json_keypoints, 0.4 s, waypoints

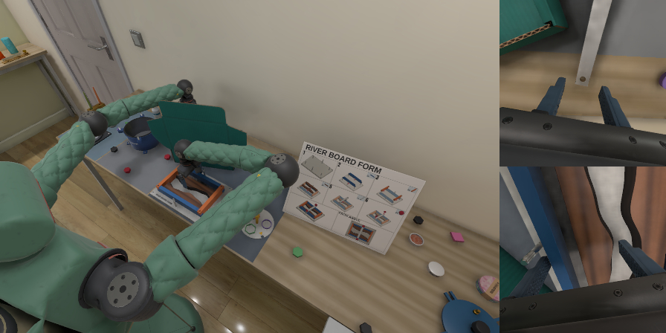R 655 -26 49, 0 0 -100, -98 20 0, 105. L 1058 207 81, 1 0 -100, 37 93 0, 52. Base. Camera 22 -593 1039, 61 25 -75, 36 -93 -1
{"right": {"points": [654.9, -25.6, 168.9, 716.5, -38.7, 49.1, 593.8, -13.6, 48.7]}, "left": {"points": [1057.1, 207.3, 200.5, 1071.2, 240.9, 80.7, 1044.4, 173.9, 80.4]}, "base": [0.0, 0.0, 0.000]}

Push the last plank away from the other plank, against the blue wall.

{"right": {"points": [670.9, -28.7, 154.5, 732.7, -41.6, 34.7, 609.9, -16.5, 34.3]}, "left": {"points": [1057.3, 207.1, 200.4, 1071.3, 240.8, 80.5, 1044.5, 173.7, 80.3]}, "base": [0.1, 0.0, 0.000]}
